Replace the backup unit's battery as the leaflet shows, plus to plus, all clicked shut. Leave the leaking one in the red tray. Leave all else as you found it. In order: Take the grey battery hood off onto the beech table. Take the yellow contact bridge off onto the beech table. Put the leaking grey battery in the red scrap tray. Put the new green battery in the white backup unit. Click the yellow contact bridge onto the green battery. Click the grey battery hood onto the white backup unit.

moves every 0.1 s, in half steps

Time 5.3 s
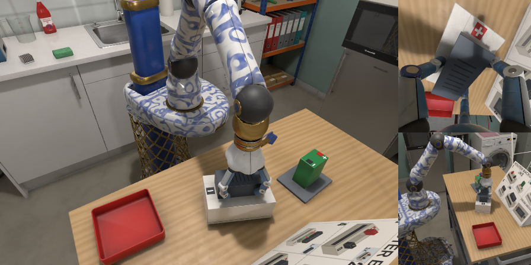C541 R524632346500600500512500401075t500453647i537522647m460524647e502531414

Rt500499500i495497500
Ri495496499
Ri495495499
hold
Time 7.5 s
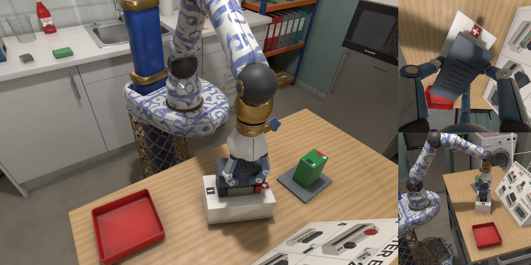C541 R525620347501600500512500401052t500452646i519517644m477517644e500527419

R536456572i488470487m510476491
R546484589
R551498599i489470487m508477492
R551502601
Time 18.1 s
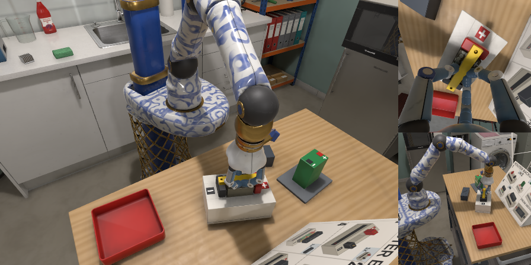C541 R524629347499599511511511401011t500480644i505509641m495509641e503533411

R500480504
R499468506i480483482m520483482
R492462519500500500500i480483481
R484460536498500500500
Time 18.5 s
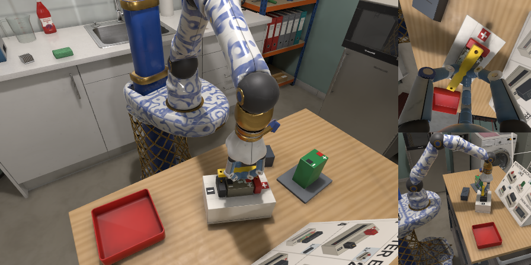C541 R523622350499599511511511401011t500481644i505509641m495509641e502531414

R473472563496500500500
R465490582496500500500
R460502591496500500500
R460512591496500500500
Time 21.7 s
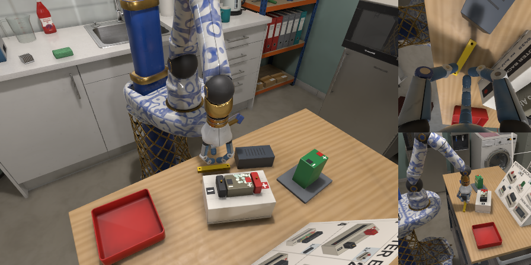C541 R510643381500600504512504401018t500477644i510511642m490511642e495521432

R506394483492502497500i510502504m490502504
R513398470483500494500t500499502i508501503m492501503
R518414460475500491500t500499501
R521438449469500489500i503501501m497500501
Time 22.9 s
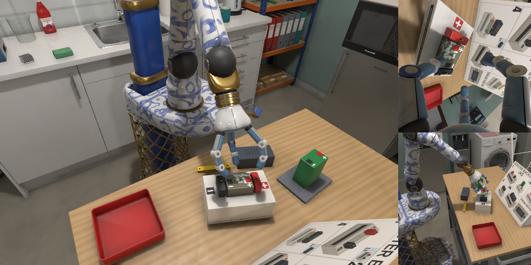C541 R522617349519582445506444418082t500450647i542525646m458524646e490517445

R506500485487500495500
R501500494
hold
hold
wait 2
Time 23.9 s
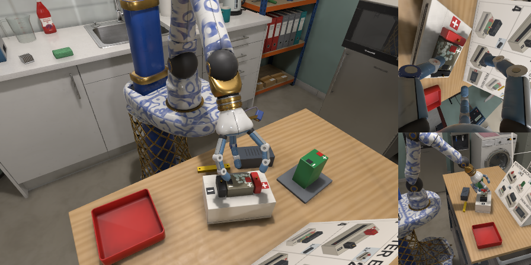C541 R524618347519583447506445416083t500450646i543525646m457525646e491518442

R502518498534500512500
R504518496536500512500
R504518496536500514500
R502520496536498514500
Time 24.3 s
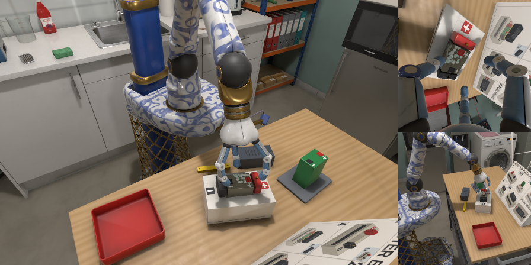C541 R524621347512594467509466406083t500450646i543525646m457525646e496521432

R502520496538498514500
R502522496536500512500
R502534498529500511500
R502544498521500508500t500503500i497499500m503499500
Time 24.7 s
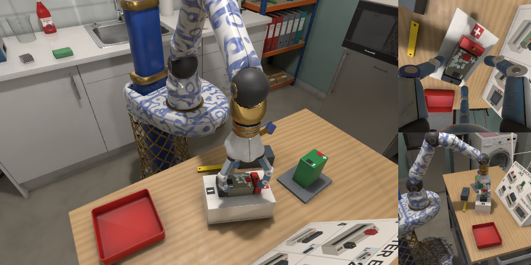C541 R524627347502600495512495401083t500450646i543525646m457525646e502528419

R502542498t500509500i493496500m507496500
R500534500t500512500i490494500m510494500
R498520502t500512500i490493500m499500500
Rt500512500i490493500m496501500
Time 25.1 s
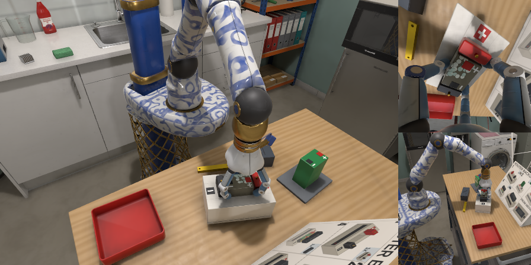C541 R524634347500600500512500401067t500461647i536523646m464523647e504531415

Rt500499500i491492500
R498500502t500498500i491491500
Rt500506498i496494498m506495499
Rt500516496i489489495m517489497
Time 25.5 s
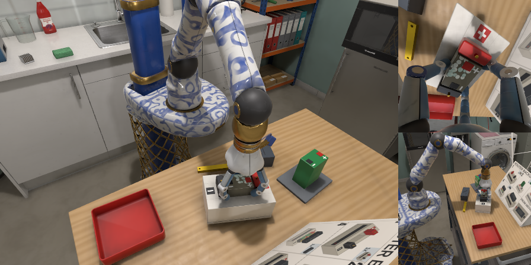C541 R524634347500600500512500401067t500461647i531522647m459525647e504531415

Rt500522493i480484491m526484493
Rt500522492i478483490m522484492
Rt500524492i480482491m517484494
Ri486482493m510485495
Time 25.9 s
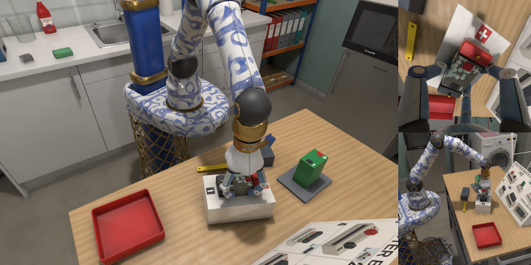C541 R524634347500600500512500401051t500464647i523521645m474521645e504531415

Ri489482494m510484496
Ri490481494m509484495
hold
Ri490479493m509482495
hold
Ri491479493m508482495
hold
Ri492479494m507482496
hold
Ri493479494m506482496
R500490502
R498480502i494478494m505482496
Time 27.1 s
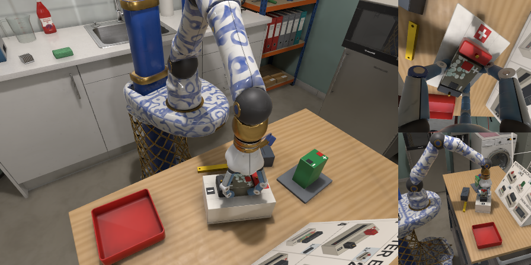C541 R524634347500600500512500401051t500463647i523520645m473520645e504531415

R498458502
R498432502i495478494m504482495
R500410504
R500404502
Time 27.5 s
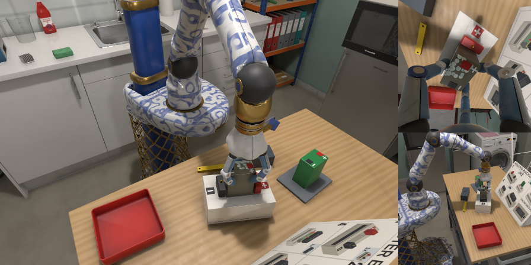C541 R524619347500600499512499401051t500461648i523518645m473518645e502528419

R494406501t500528490i495480495m502483496
R486402498502498500500
R459418491502494502500
R421454481500490502500
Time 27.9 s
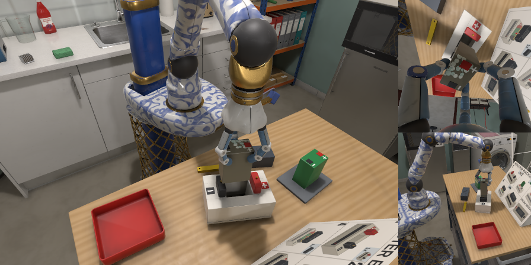C541 R518602346500600500515500401051t500461648i523518645m473518645e498525423

R396484473500488502500
R390494472500486500500
R392496472500486500500
R390498472500486502500
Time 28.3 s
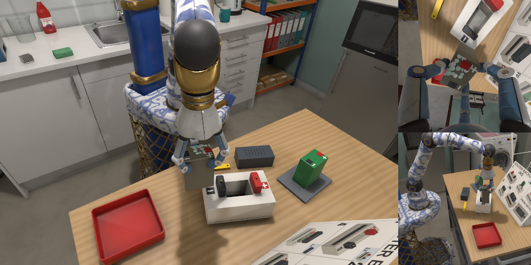C541 R495601340501600500525499403051t500461648i523518645m473517645e492525421

R390496472500486502500
R390496474500486502500
R390496472500486502500m501483497
R390500472500486502500
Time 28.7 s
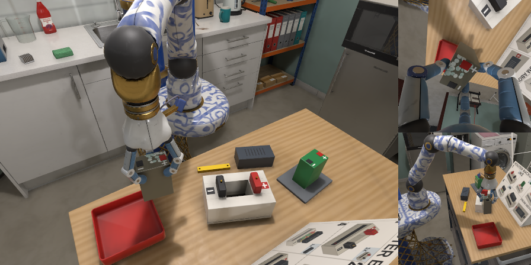C541 R471602334501600500536500407051t500461648i523518645m472517645e485528414

R396514473498486502500
R405536476498488502500
R424558482500490502500
R448574488500494502500
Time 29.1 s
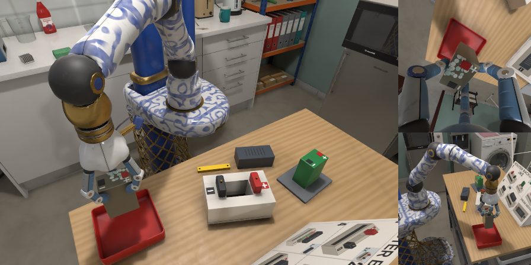C541 R452612329501600500544500410051t500461648i523518645m472517646e477535406

R473570493
R492550497
R500526500
hold
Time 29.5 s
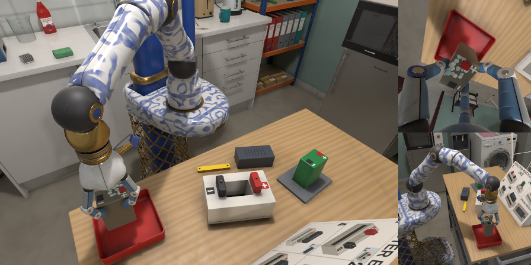C541 R450622329500600500544500410051t500461648i523518645m472517646e475538403

R502496502500498500500
hold
hold
R502504502500500502500
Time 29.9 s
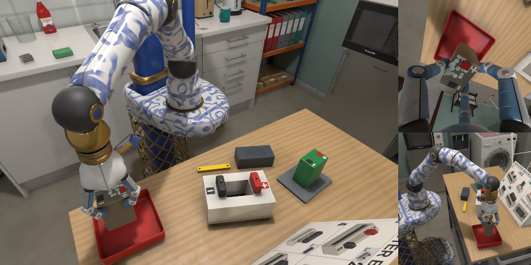C541 R450622329500600500545500411051t500461648i523518645m472517646e475538403

R504516504
R509532505502498502500
R509544507504498502500e497510490
R506544503
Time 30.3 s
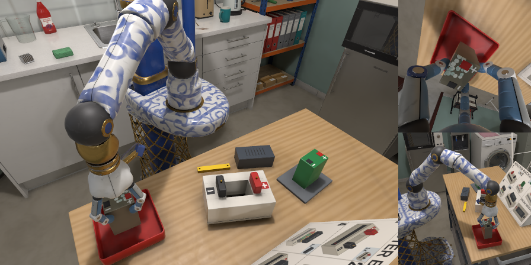C541 R452631330499600502546502411051t500461648i523517645m472517646e475539402

R502538502
R500526502
R500518502
hold
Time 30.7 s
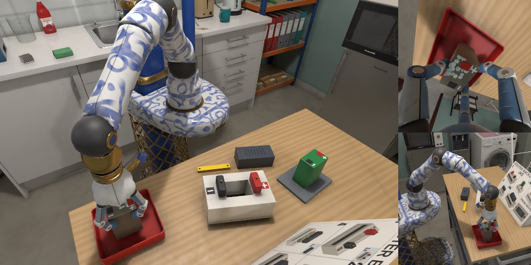C541 R452636330499600502546502411051t500461648i523518645m472517646e474541400

hold
R500502500
hold
R500504502t500522493i494489497m504491498
R500502502t500508498i499495499m501496499
R500498502t500499500i501500500m499500500
R500498500t500498500i502499500
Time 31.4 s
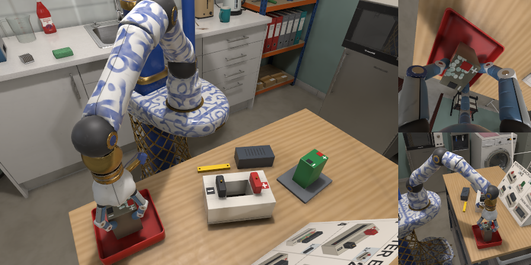C541 R452636330499600502546502411052t500461647i522519645m472518646e474541400

Rt500498500i503500500m498500500
Rt500498500i503500500m497500500
Rt500495500i509502501m493502500
Rt500491499i518505501m487505500
Rt500495499i520506501m486505500
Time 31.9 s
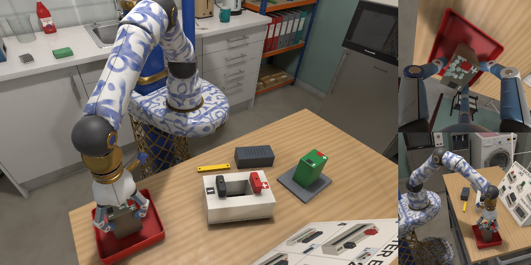C541 R452636330499600502546502411068t500453647i531522646m465521646e474541400

Ri512503501m493503501
Rt500501500i503500500m499501501
R500498500t500501500
R500486500i498499500
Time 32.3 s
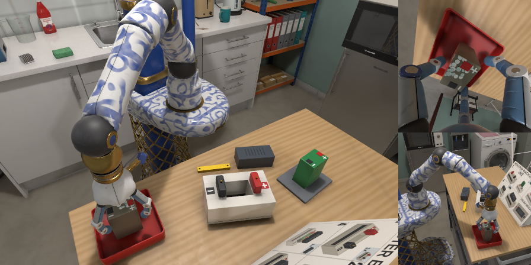C541 R452636330499600502546502411081t500452647i542524646m458524647e474541400

R502472500
R506446503498500500500
R513428507494500499500
R538424514486498498500
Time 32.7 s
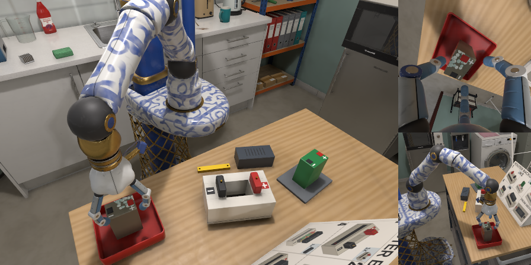C541 R452628330499600500546501411080t500452647i541524646m459524647e476537404

R565438523477498494500t500498500i502501500m498501500
R586462529471498493500
R590484532467496494500
R594496532465496494500
